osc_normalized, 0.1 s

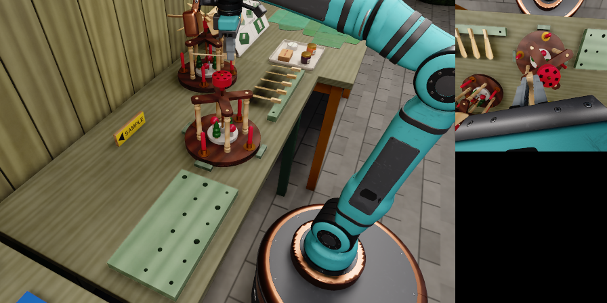R 504 30 301, -2 -2 -100, -54 84 -1, 11. Camera -76 694 742, 49 -54 -68, -75 -67 0

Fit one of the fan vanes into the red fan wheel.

[0.029, 0.097, 0.002, 0.008, 0.006, 0.035, 1.00]
